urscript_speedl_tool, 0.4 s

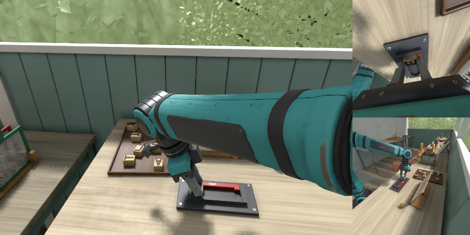R 54 435 434, 43 90 -4, 10 0 100, 33. Camera 475, 0 48 88, 100 0 0

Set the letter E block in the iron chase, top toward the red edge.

speedl(in_tool([-0.002, 0.001, -0.006, 0.01, -0.01, 0.00]), a=5)
rq_move(144)
